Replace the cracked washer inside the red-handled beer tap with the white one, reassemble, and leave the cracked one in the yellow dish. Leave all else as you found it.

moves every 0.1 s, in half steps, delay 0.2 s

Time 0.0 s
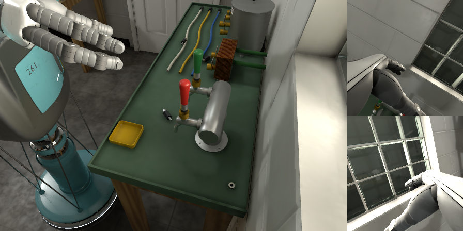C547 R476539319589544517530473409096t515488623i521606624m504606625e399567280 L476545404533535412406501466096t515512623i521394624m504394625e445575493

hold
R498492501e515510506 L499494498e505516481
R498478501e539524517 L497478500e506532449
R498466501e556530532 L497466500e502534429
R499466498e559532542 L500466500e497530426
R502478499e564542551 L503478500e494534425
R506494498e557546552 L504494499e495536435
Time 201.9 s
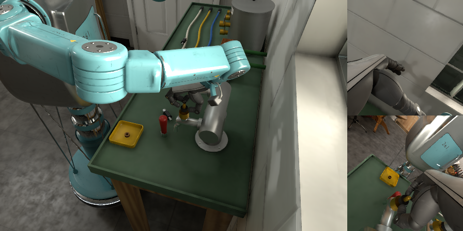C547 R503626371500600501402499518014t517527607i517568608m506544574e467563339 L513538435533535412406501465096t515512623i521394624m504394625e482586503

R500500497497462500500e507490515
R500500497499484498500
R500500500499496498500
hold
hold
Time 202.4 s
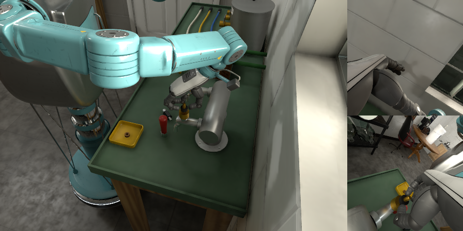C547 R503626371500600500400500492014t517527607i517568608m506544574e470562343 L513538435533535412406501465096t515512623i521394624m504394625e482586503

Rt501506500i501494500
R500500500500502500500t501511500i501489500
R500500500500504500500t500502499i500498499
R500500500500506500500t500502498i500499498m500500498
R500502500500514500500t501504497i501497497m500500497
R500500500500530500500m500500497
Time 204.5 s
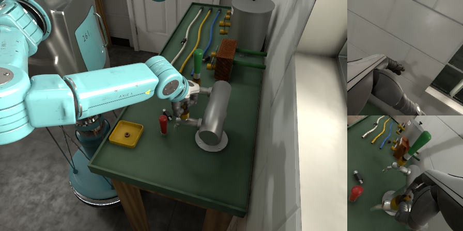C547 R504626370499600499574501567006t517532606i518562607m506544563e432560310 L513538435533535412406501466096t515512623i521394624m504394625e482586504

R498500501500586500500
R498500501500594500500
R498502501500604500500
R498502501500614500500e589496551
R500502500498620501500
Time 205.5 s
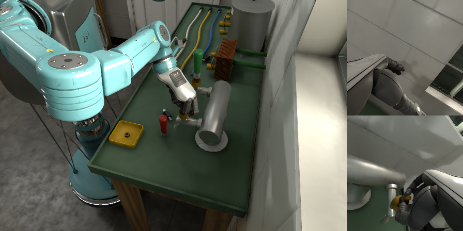C547 R503626370501600502542501409006t517532606i518562607m506544563e462560332 L513538435533535412406501465096t515512623i521394624m504394625e482586504

R501500502498588501500e530466558
R501500502498554501500
R500500500500526503500
hold
hold
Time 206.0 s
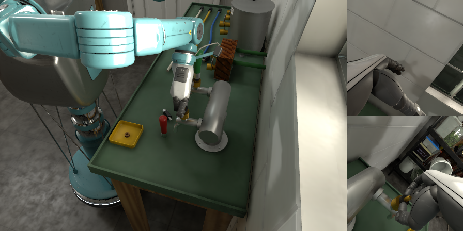C547 R503626371501600500466500406006t517532606i518562608m506544563e469553344 L513538435533535412406501465096t515512623i521394624m504394625e482586504

hold
R502500499501498502500t501503499i500497499
R502500499501496502500t500501500i500499500
R502500499501486502500t500499500i500501500
R500500497501470502500t500498500i500502500
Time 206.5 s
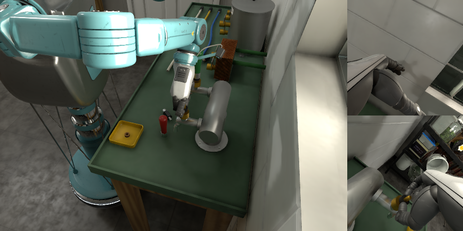C547 R503626370501600500466500406006t517531606i518562608m506544563e469553344 L513538435533535412406501465096t515512623i521394624m504394625e482586504

R500500497500436500500t500497500i500503500e482480481
R500500497498402501500t500497500i500503500
R499500498498384501500t500496500i500503500
R499502498501380502500
R502500499501382502500t500499500m500500502
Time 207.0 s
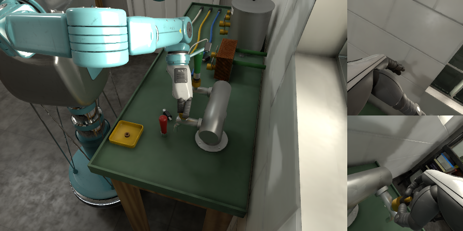C547 R503626370500600500522500403011t517528606i518566608m506544563e463549336 L513538435533535412406501466096t515512623i521394624m504394625e481586504

R502498499500382500500m500500506e412534409
R502500499502382499500
R505500496502384499500i499500500m500500506
R504498499502396499500m500500506
R504500499500410500500
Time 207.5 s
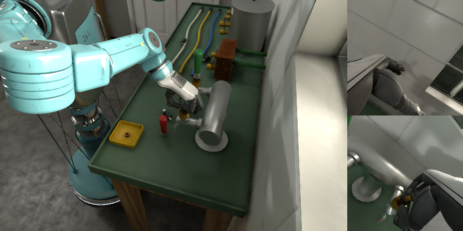C547 R503627370499600500599501487014t517526606i518567608m506544569e440556315 L513538435533535412406501466096t515512623i521394624m504394625e482586504

R504500499500418500500e470498488
R503500500502424499500m500500502
R503500500502430499500
R504500499500432500500e507518499
R503500500500430500500
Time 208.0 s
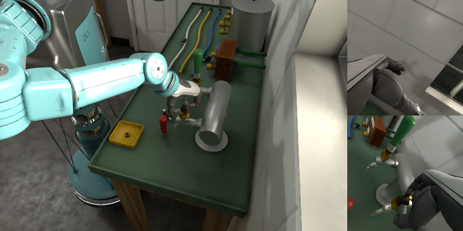C547 R504626370499600500581501558014t517526606i517567608m506544574e432556311 L513538435533535412406501465096t515512623i521394624m504394625e481586504

R500500503500424500500
R500498503500422500500
R498500504500412500500
R500500503500396500500
R501500504500384500500e583506556
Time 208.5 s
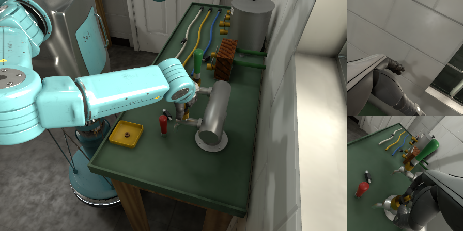C547 R504626370499600499523501597014t517526606i517567608m506543574e441562314 L513538435533535412406501465096t515512623i521394624m504394625e482586504

R499500506500380500500
R498500504500380500500e583506575
R496502501500380500500
R497500500499380498500e561494574
R497500500497380500500
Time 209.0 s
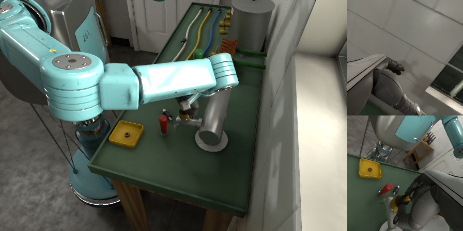C547 R504626371500600501424499565014t517526606i517567608m506543574e462564331 L513538435533535412406501465096t515512623i521394624m504394625e482586504

R499500498497398500500
R499502498497430500500
R500500497497462500500e507490515
R502500499499486498500
hold
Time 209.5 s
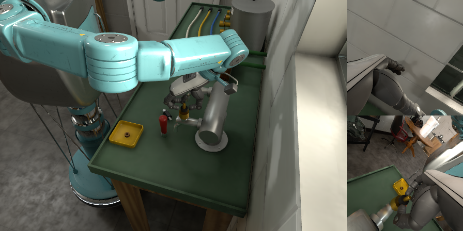C547 R503626371499600501400499494014t517526606i517567608m506543574e470563343 L513538435533535412406501465096t515512623i521394624m504394625e482586504

R500500500499500498500
hold
hold
Rt501506500i501494500
R500500500500502500500t501511500i501490500
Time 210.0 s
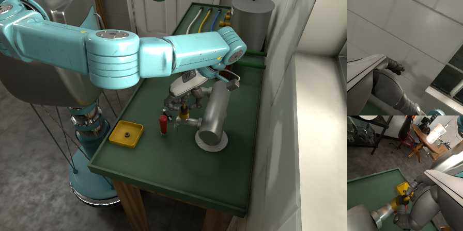C547 R503626371500600500400500492014t517526606i517567608m506543574e470562343 L513538435533535412406501465096t515512623i521394624m504394625e482586504

R500500500500504500500t500502499i500498499m500500499
R500500500500506500500t500502498i500498498m500500497
R500502500500514500500t501504496i501496496
R500500500500530500500t501505498i501496498m500500497
R502498499500566500500t501506498i501495498m500500497
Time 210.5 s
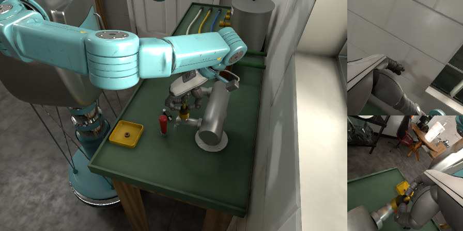C547 R503626371500600500400500498007t517531606i518562607m507544572e469563342 L513538435533535412406501465096t515512623i521394624m504394625e482586504

R502500499500600500500m500500497e471502454
R502500499500614500500t501506498m500500497
R502500499500618500500i501495499m500500497
R500500497502620499500m500500497e428496422
R500500497502620499500m500500497
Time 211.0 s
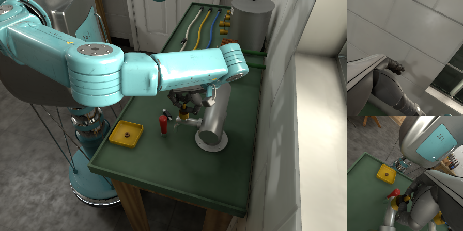C547 R504626371500600499434501575006t517532606i518562607m507544568e460564329 L513538435533535412406501466096t515512623i521394624m504394625e482586504

R500500497502620499500
R500500497502618499500i500495498m500501497e413490442
R499500498502604499500
R499500498502588499500
R499500498500580500500e461482483
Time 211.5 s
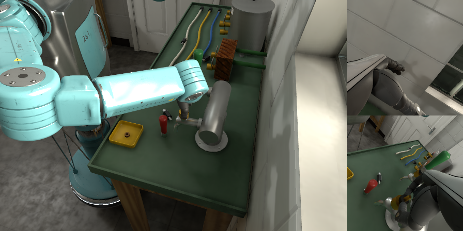C547 R504626370500600499534501594006t517532606i518562608m507545563e439561313 L513538435533535412406501466096t515512623i521394624m504394625e482586504

R498500501501574502500 Le499502496
R498500501503570500500e480508491 Le502504496
R498502501502570499500e487524493 Le502502496
R498500501500576500500
R500500500500582500500
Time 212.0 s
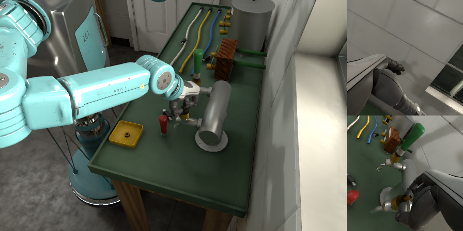C547 R504627370500600500586500551006t517532606i518562608m507545563e431561310 L513538435533535412406501466096t515512623i521394624m504394625e482586503

R500500500500586500500
R500500500500598500500
R500500500498610501500e585492545
R500500500498618501500
R501500502498622501500e600494574
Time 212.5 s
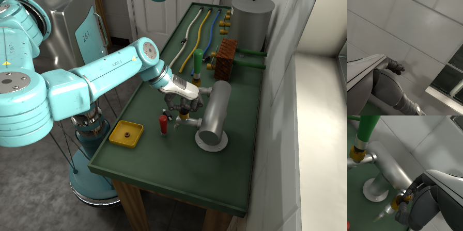C547 R503626370500600501595501469006t517532606i518562608m507545563e443562315 L513538435533535412406501465096t515512623i521394624m504394625e482586503

R501500502498622501500
R500502503497620502500e579484583
R500502503497620502500e567458587
R502500503497620502500e552452581
R504498502498596501500t506506498e533470558
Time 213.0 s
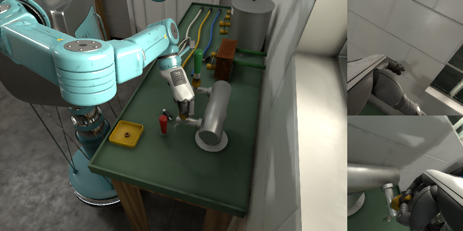C547 R502627370501600501515501401006t514532606i518561607m507545563e464557335 L513538435533535412406501465096t515512623i521394624m504394625e481586503

R501498502500562503500
R498498501500532503500e509494518
hold
hold
R502500499
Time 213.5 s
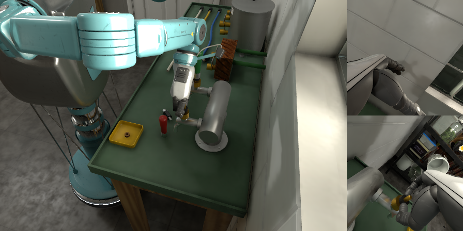C547 R502627371501600500465500406007t516531607i518562608m507545563e469553344 L513538435533535412406501465096t515512623i521394624m504394625e482586503

R502500499500500500500
hold
hold
hold
Rt504506497
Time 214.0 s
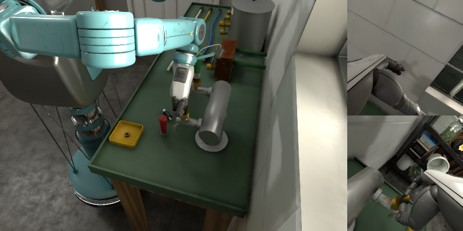C547 R502627371502600500465500406007t516531607i518562608m507545563e469553344 L513538435533535412406501465096t515512623i521394624m504394625e482586503

R502500499500500503500t502503499i500498499
R502500499500496503500t500499500i500500501
R502500499500486503500i500501500
R502500499501472502500t501498500i500502500
R500500497501440502500t501497500i500502499
R500500497500408503500t500496500i499503500e473478466
R500500497500392503500t500496500i500503500
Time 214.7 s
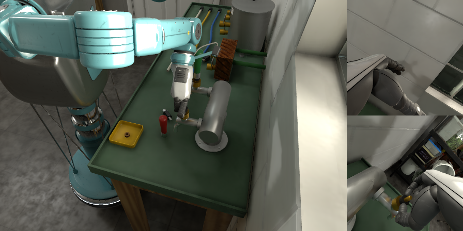C547 R503627370501600500490500401010t516529607i518564608m507545563e467552341 L513538435533535412406501466096t515512623i521394624m504394625e482586503

R502500499500388500500t500498500m500499502
R502500499500390500500m500499506e436510423
R502500499500390500500t501500500i500501500m500498507
R502500499500390500500m500499507e410538416 Le500500500
R502498499500394500500m500500506
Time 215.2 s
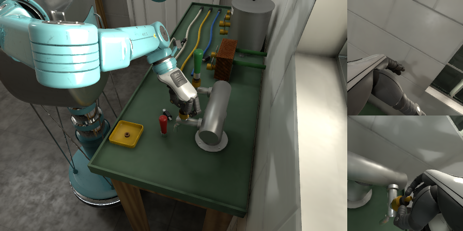C547 R503627370499600500580501439014t516526607i518567608m507543568e452551324 L513538435533535412406501466096t515512623i521394624m504394625e482586503

R503498498502420499500m500500503
R504500499502450499500m500501502e459522471
R503500500500476500500
R502500499500492500500
R500500500
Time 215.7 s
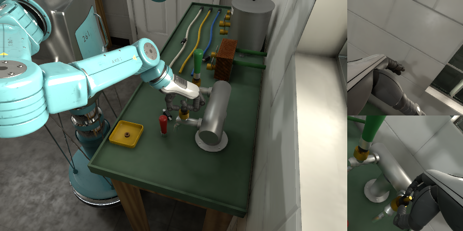C547 R504626370500600500600500499014t517526607i518568608m507543574e437558313 L513538435533535412406501465096t515512623i521394624m504394625e482586503

Rm500500501
Rt501503500i500497500
R499500498500502500500t501509500i501491500
Rt501506500i500498500
R500500500500504500500t500503499i500498499m500500499
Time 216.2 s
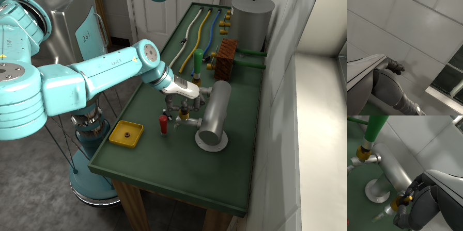C547 R503626370500600500600500498008t517530607i518563608m507543574e437558313 L513538435533535412406501465096t515512623i521394624m504394625e482586503

R503500500500506500500t500503497i500498497m500500497
R503500500500514500500t501504497i501495497
R500500500500528500500m500500497
R500500500500562500500t501506498i501495499m500500497
R498500501498594501500m500500497
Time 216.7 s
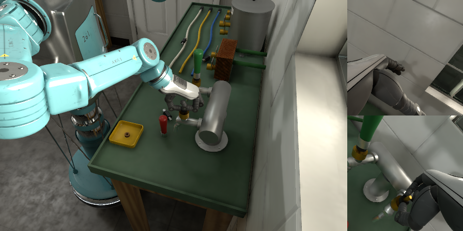C547 R503627369500600501598500481007t517531606i518562606m507543571e439558314 L513538435533535412406501465096t515512623i521394624m504394625e482586503

R500500503498608501500m500500497e589490564
R501500504500610500500m500500497
R501500504500612500500m500500497e574502571
R500500503498612501500e564502571
R500500503498612501500t504506497m500500497e555480576
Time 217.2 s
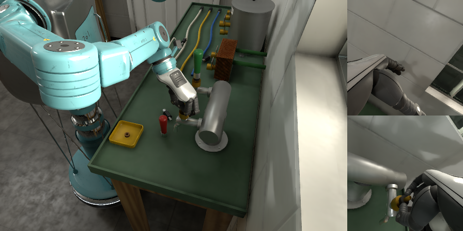C547 R503627370500600501547501412006t515531606i518562607m507544567e459558329 L513538435533535412406501465096t515512623i521394624m504394625e482586503

R502500503498608501500e543468570
R505500503498584501500e526474548
R504500502500552500500m500501498
R503500500500526500500
R502500499
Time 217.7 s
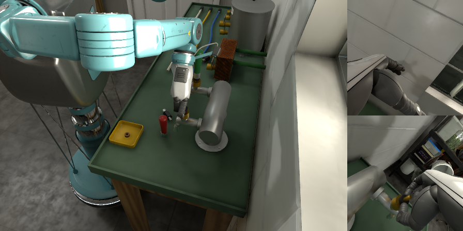C547 R503626371501600500467500406006t515532606i518562608m507544563e469553343 L513538435533535412406501465096t515512623i521394624m504394625e482586503

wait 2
Rt504504498i500496498
Rt501501499i500499499
Rt500499500i500501500
Rt500498500
Rt500497500i500502500
Rt500497500i500503500
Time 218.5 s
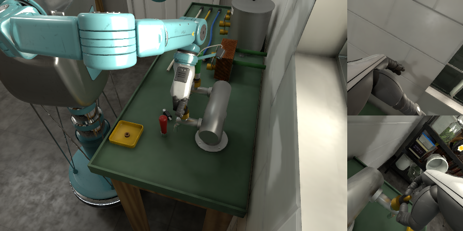C547 R503626370500600500465500406008t514531606i518563608m507545562e469554344 L513538435533535412406501465096t515512623i521394624m504394625e482586503

Rt500494501i499506500m500500502
Rt501494500m500499506
Rt502496500
Rm500500506
Rm500500506
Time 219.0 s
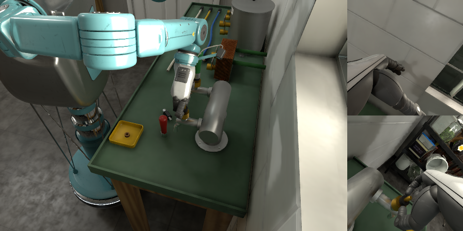C547 R503626370500600500465500406018t515524606i517569608m507544567e469554344 L513538435533535412406501465096t515512623i521394624m504394625e482586503

Rt501500500m500500505
R500498500
R500488500m499500502e498482501
R500474500e495472504
R500458500500498500500m500500501e490458503
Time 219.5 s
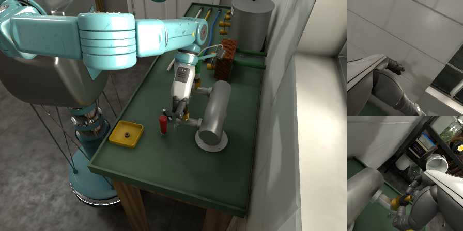C547 R503625370500600500465500406018t517523606i517570608m506544573e469552344 L513538435533535412406501465096t515512623i521394624m504394625e482586503

R498444501500490500500
R493440508500462500500
R486446514500430500500
R473466524500412500500
R465490533500404500500e469478471
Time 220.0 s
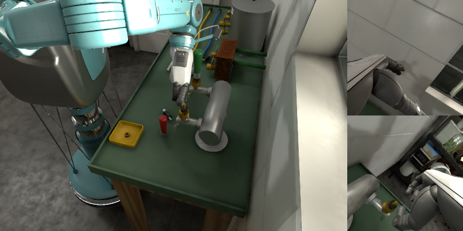C547 R501612372500600500492500400018t517523606i517570608m506544574e464542342 L513538435533535412406501466096t515512623i521394624m504394625e482586503

R465512536500400500500e471492467
R465530533501400502500e472516458
R468540528501402502500
R473546524500402500500
R477548523500400500500
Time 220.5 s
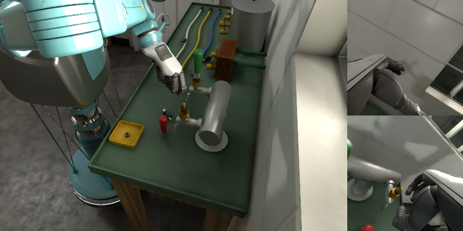C547 R492617381500600500580500441018t517523606i517570608m506544574e456542331 L513538435533535412406501466096t515512623i521394624m504394625e482586503

R481552521501400502500e440566428
R484554515501400502500e430580428
R487556510502402499500e424574440
R492556506502404499500e433556454
R495556504500410500500e459532474
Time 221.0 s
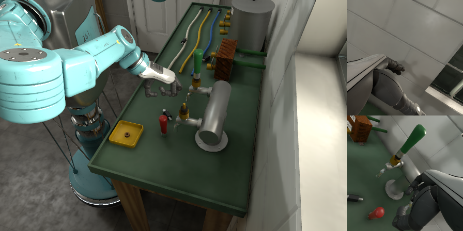C547 R487631386500600499596501529018t517523606i517570608m506544574e440559314 L513538435533535412406501466096t515512623i521394624m504394625e482586503

R500550500502432499500e484520492
R504540499503458500500e495520497
R502522499501480502500
R499510498500494500500
hold
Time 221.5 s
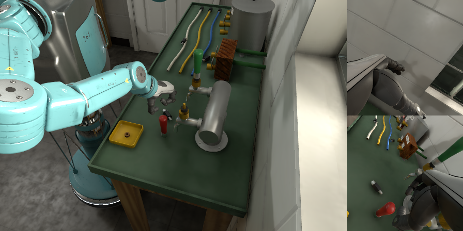C547 R486641386500600500573500568018t517523606i517570608m506544574e435565311 L513538435533535412406501465096t515512623i521394624m504394625e482586503

hold
hold
Rt501498504i499504506m499500504
Rt501489513i500515515m499504522
Rt501476517i501528516m498527543
Rt499470513i506529510m500552545
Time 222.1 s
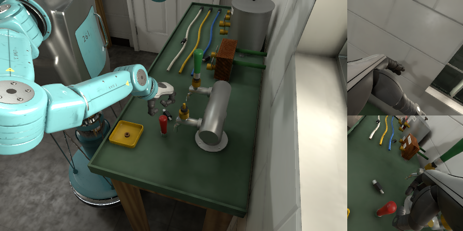C547 R486641386500600500573500568023t518521611i516575615m506543581e435565311 L513538435533535412406501465096t515512623i521394624m504394625e482586503

Rt500475504i506520502m499556528
Rt498487499i506508499m502537508
Rt498495499m502518500
Rt498498499
Rm501504500
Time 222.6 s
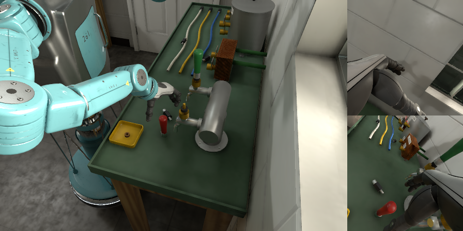C547 R486641386500600500573500568096t516489623i523603625m506602625e435565311 L513538435533535412406501465096t515512623i521394624m504394625e482586503

hold
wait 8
R500504500t500512502i500497500m500495500
R500510500t500517502i500492500m500489500
R500514500t500517501i500492499m500488500
R498518501t500512500m500488500
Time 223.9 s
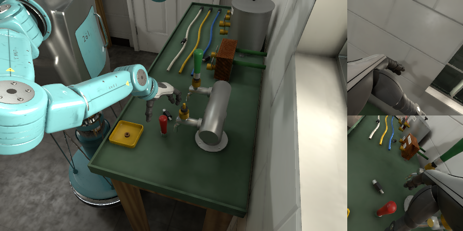C547 R486642386500600500573500568092t515493624i524598627m507604625e435566311 L513538435533535412406501465096t515512623i521394624m504394625e482586503

R498522501t500511500i500494499m500488500
R500526503t500514500i500490500m500488500
R501526502t500507500i500488500m500488500
R500524500t500504500i500489500m500488500
R500520500t500502500i500490500m500495500
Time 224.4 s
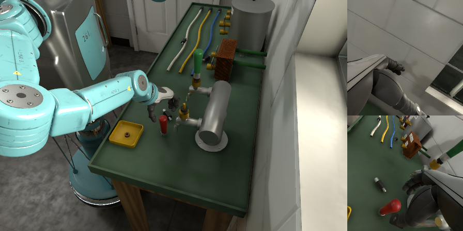C547 R486648387500600500573500568051t515516625i523583626m506582626e437569312 L513538435533535412406501465096t515512623i521394624m504394625e482586503

R500518500i500495500m500494500
R502514499t500503500i500496500
R500514500t500500499i500499500m500499500
R500512500t500505499i500496499m500497499
R500510500t500501500i500499500m500499500
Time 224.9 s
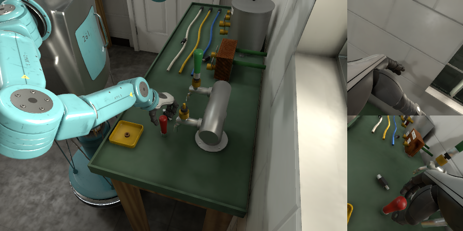C547 R486652386500600500573500568040t515519625i523574626m506573626e438571313 L513538435533535412406501465096t515512623i521394624m504394625e482586503

R500508500t500505500i500497500m500497499
R500508500t500500501i500501500m500501500
hold
hold
hold
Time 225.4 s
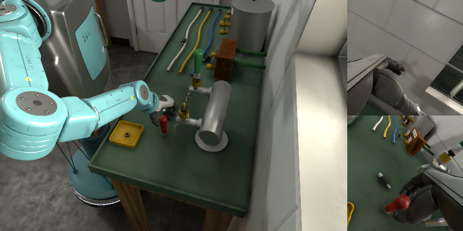C547 R486655386500600500573500568036t515521625i523572625m506573625e439572313 L513538435533535412406501465096t515512623i521394624m504394625e482586503

Rt500507499i500495500m500495500
Rt500512499i500489500m500489500
Ri500489500m500488500
Rt500503500i500500499m500500499
Rt501509497i499499498m500500498
Rt501512496
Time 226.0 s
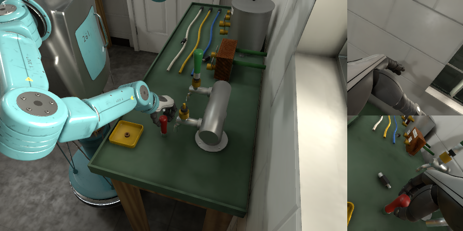C547 R486655387500600500573500568024t515526625i524565626m507565626e439572313 L513538435533535412406501465096t515512623i521394624m504394625e482586503

R500494500t501510497i499496499m500497499
R500482500i499493499m500495499
R500466500500494500500
R502452499500482500500
R502444499498466501500t501509498i500494499e495456497
